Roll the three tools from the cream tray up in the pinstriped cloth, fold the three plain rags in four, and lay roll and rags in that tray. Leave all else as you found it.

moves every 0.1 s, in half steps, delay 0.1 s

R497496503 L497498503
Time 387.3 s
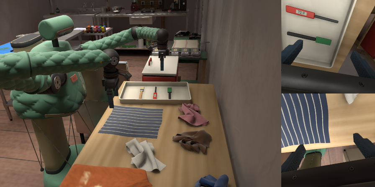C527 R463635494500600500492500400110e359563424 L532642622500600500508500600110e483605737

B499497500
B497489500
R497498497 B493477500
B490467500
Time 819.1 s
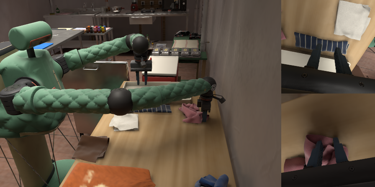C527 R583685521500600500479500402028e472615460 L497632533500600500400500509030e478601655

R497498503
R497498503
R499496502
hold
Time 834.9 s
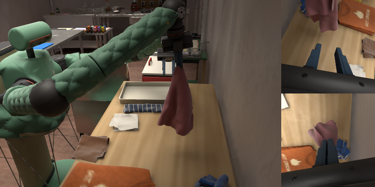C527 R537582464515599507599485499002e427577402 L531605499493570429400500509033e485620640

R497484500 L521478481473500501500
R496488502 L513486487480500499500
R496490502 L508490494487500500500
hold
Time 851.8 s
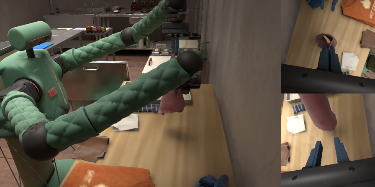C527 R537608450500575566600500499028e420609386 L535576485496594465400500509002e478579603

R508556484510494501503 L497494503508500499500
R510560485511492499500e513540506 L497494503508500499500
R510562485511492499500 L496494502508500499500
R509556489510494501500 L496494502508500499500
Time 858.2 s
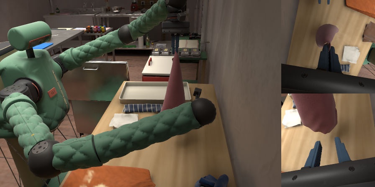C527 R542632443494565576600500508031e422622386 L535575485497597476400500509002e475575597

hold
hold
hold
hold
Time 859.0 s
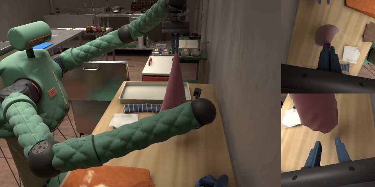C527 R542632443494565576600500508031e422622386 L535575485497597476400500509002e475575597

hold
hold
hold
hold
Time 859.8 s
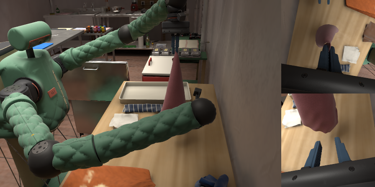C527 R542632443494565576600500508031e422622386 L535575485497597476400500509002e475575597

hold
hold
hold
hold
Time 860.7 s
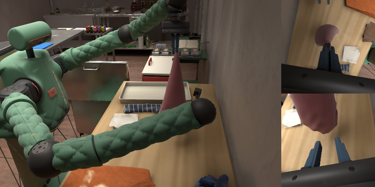C527 R542632443494565576600500508031e422622386 L535575485497597476400500509002e475575597

R498496506 L493496505500506497500
R496496507500498500500 L492496506501510496500
R495496506500496500500 L492496506501514493500
R494494508501496498500 L489496507501518493500
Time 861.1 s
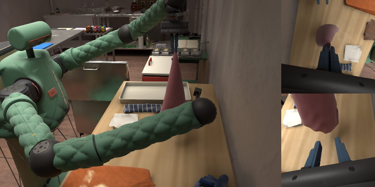C527 R542632444492564576599500510031e423622386 L534575486499597476401503517002e475575598

R495494509503496500500 L490496509501522493500
R495496509502494501500 L488496508501524490500
R495496512500494500500e520500517 L487496510502526488500
R493494512500494500500 L485496508502528488500
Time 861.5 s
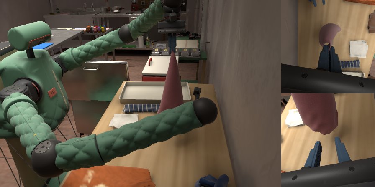C527 R541632446489564576599500514031e424622387 L532575487502597477406510534002e476575601

R491492511500494500500 L484494507502530488500
R494494510503492500500 L484496507502530488500
R494496510503492500500 L487496510502530488500
R494496513500494500500 L487498510500530487500
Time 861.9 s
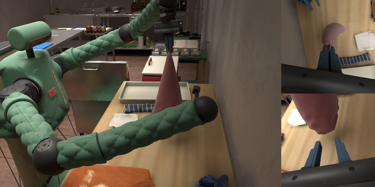C527 R540631447485562577598500519031e425622388 L529575488505597478417517554002e476575604

R494494513500494500500 L485496508500528487500
R493494512500492500500 L482496509502528488500
R493496512500492500500 L485494508502528488500
R493496512502494501500 L486496507502530488500
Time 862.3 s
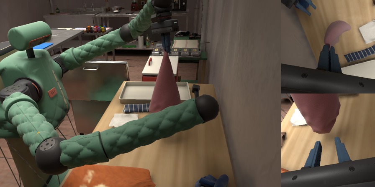C527 R539631450481562576597500525031e427622389 L526575489510597477433523570002e477576608

R494494510502494501500 L485496508502530488500
R494494510501494498500 L484496507500528487500
R493494512501492498500 L484496507503528487500
R493494512502492501500 L485496508505530488500
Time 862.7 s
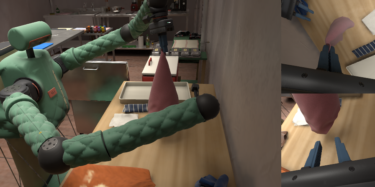C527 R538631451478562576596500529031e427622390 L524575490513596476449527582002e477576610

R493494512502494501500 L485496508505530488500
R493496512500494500500 L485496508505528488500
R493496512500492500500 L485496508507528488500
R494494513500492500500 L485496508507528488500
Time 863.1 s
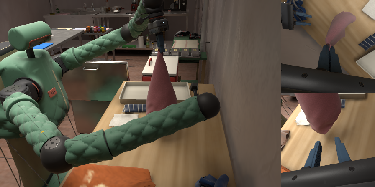C527 R537630454473561575594500534031e429623392 L521574492517596477473527592002e477576613

R493494512500494500500 L484496507506530490500
R494494510500494500500e517500517 L484496507506530490500
R494496510502492501500e522502521 L486496507506528490500
R493494512502492501500e522506521 L486496507506528487500
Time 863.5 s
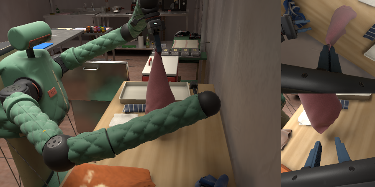C527 R536630456468560573592500539031e431622393 L518574493520595478496523597002e477576615

R494496510500494500500e519508518 L486498507506528487500
R494494510500494500500e519504518 L484494507506528490500
R493496512500492500500e522508521 L484496507506528490500
R493496512500492500500e522508521 L484496507506528490500
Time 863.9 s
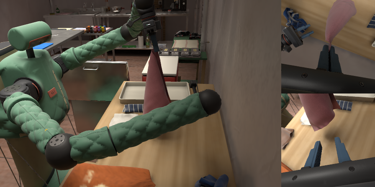C527 R535630457465560572590500544031e432622394 L516574494524594478518518597002e477576618

R493496512502494501500e519506518 L485498506507530488500
R494494510502494501500 L485496506506530487500
R494494510500492500500 L485494506505528488500
R493496512500492500500 L484496507506528490500
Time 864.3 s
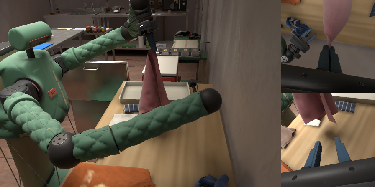C527 R535629459461559571588500548031e433622395 L513574494527593476538512592002e477576619

R493496512500494500500 L485496508506528490500
R494496510501494498500 L485496506506526490500
R494496508501494498500 L488496505505522491500
R494496508500496500500 L489496504504520493500
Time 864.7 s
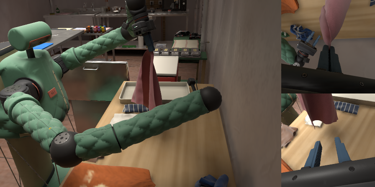C527 R533629461458559569585500552031e435622397 L511574495530592475556504583002e477577622

R496496507500496500500 L490496502502516494500
R496496507 L492496504502512494500
R496496505500498500500 L495498503503508497500
L495498503501504498500
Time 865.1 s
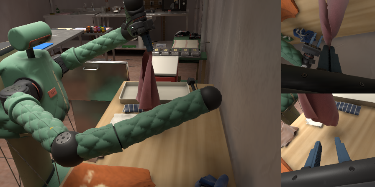C527 R533629462456559568584500554031e435623397 L509574495531591474565500576002e477577623

R497496503
L497496503
hold
hold
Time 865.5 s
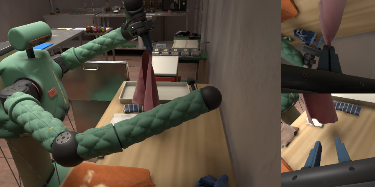C527 R533629462456559568584500555031e436623397 L509574495531591474565500576002e477577623

hold
hold
hold
hold
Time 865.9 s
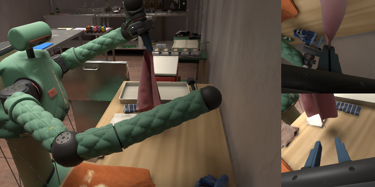C527 R533629462456559568584500555031e436623397 L509574495531591474565500576002e477577623

hold
hold
hold
hold
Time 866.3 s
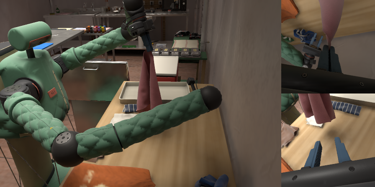C527 R533629462456559568584500555031e436623397 L509574495531591474565500576002e477577623

hold
hold
hold
hold
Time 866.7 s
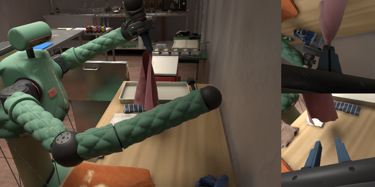C527 R533629462456559568584500555031e436623397 L509574495531591474565500576002e477577623

hold
hold
hold
hold
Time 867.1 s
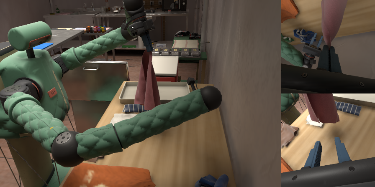C527 R533629462456559568584500555031e436623397 L509574495531591474565500576002e477577623

hold
hold
hold
hold
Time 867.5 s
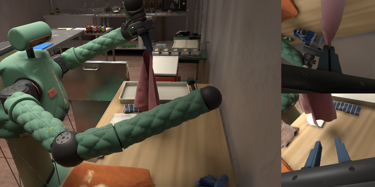C527 R533629462456559568584500555031e436623397 L509574495531591474565500576002e477577623

hold
hold
hold
hold
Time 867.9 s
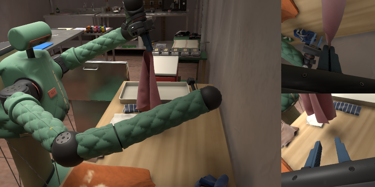C527 R533629462456559568584500555031e436623397 L509574495531591474565500576002e477577623

hold
hold
hold
hold
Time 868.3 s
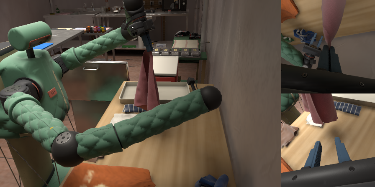C527 R533629462456559568584500555031e436623397 L509574495531591474565500576002e477577623

hold
hold
hold
hold
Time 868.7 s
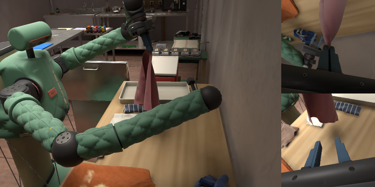C527 R533629462456559568584500555031e436623397 L509574495531591474565500576002e477577623

hold
hold
hold
hold
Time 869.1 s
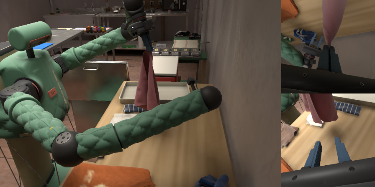C527 R533629462456559568584500555031e436623397 L509574495531591474565500576002e477577623

hold
hold
hold
hold
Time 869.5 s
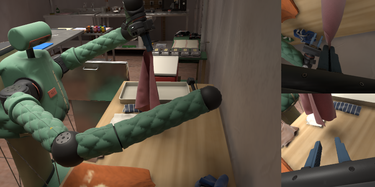C527 R533629462456559568584500555031e436623397 L509574495531591474565500576002e477577623

hold
hold
hold
hold
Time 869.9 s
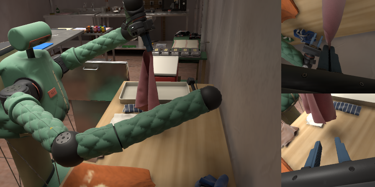C527 R533629462456559568584500555031e436623397 L509574495531591474565500576002e477577623

hold
hold
hold
hold
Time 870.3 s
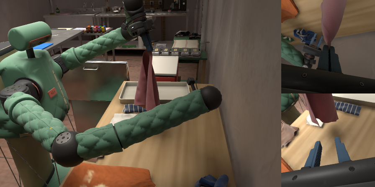C527 R533629462456559568584500555031e436623397 L509574495531591474565500576002e477577623

hold
hold
hold
hold
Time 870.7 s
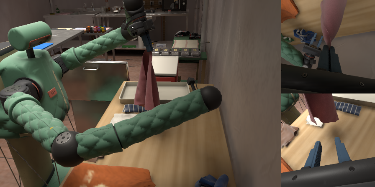C527 R533629462456559568584500555031e436623397 L509574495531591474565500576002e477577623

hold
hold
hold
hold
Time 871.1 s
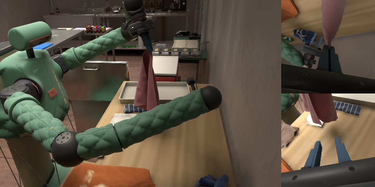C527 R533629462456559568584500555031e436623397 L509574495531591474565500576002e477577623

hold
hold
hold
hold
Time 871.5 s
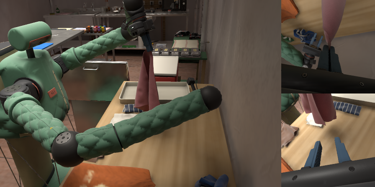C527 R533629462456559568584500555031e436623397 L509574495531591474565500576002e477577623

hold
hold
hold
hold
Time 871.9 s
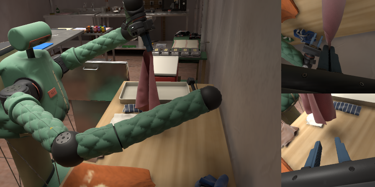C527 R533629462456559568584500555031e436623397 L509574495531591474565500576002e477577623

hold
hold
hold
hold
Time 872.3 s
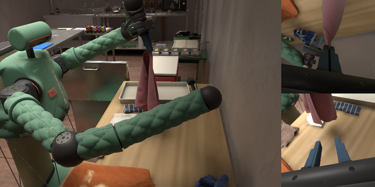C527 R533629462456559568584500555031e436623397 L509574495531591474565500576002e477577623

hold
hold
hold
hold
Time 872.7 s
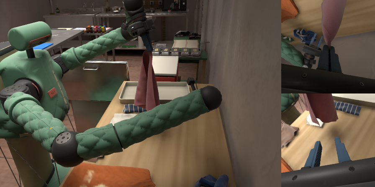C527 R533629462456559568584500555031e436623397 L509574495531591474565500576002e477577623

hold
hold
hold
hold
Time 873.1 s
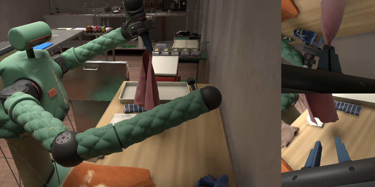C527 R533629462456559568584500555031e436623397 L509574495531591474565500576002e477577623

hold
hold
hold
hold
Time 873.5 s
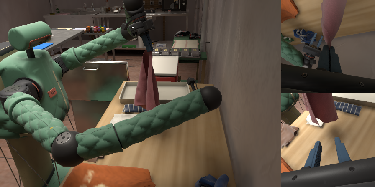C527 R533629462456559568584500555031e436623397 L509574495531591474565500576002e477577623

hold
hold
hold
hold
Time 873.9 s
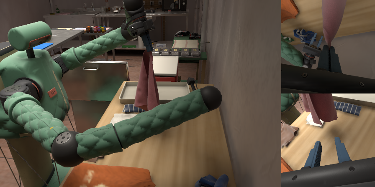C527 R533629462456559568584500555031e436623397 L509574495531591474565500576002e477577623

hold
hold
hold
hold
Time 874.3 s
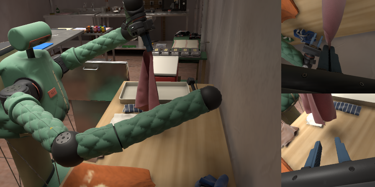C527 R533629462456559568584500555031e436623397 L509574495531591474565500576002e477577623

hold
hold
hold
hold
hold
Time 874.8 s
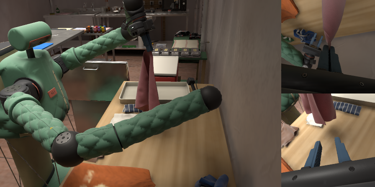C527 R533629462456559568584500555031e436623397 L509574495531591474565500576002e477577623

hold
hold
hold
hold
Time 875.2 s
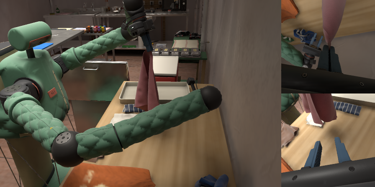C527 R533629462456559568584500555031e436623397 L509574495531591474565500576002e477577623

hold
hold
hold
hold
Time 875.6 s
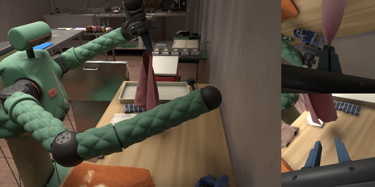C527 R533629462456559568584500555031e436623397 L509574495531591474565500576002e477577623

hold
hold
hold
hold
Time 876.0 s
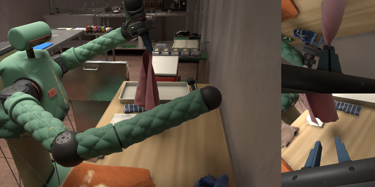C527 R533629462456559568584500555031e436623397 L509574495531591474565500576002e477577623

hold
hold
hold
hold
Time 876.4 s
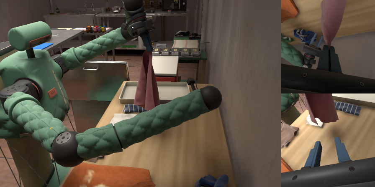C527 R533629462456559568584500555031e436623397 L509574495531591474565500576002e477577623

hold
hold
hold
hold
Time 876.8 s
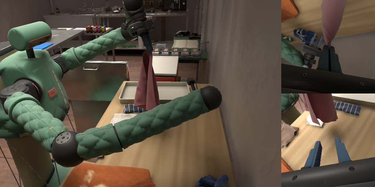C527 R533629462456559568584500555031e436623397 L509574495531591474565500576002e477577623

hold
hold
hold
hold
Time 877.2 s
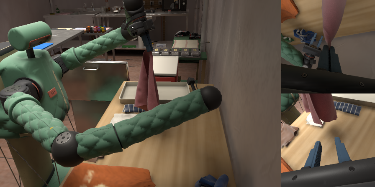C527 R533629462456559568584500555031e436623397 L509574495531591474565500576002e477577623

hold
hold
hold
hold
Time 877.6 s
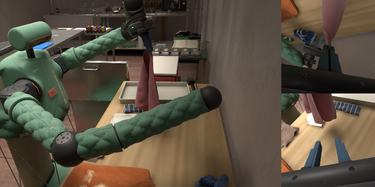C527 R533629462456559568584500555031e436623397 L509574495531591474565500576002e477577623

hold
hold
hold
hold
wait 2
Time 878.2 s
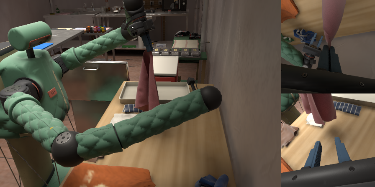C527 R533629462456559568584500555031e436623397 L509574495531591474565500576002e477577623

hold
hold
hold
hold
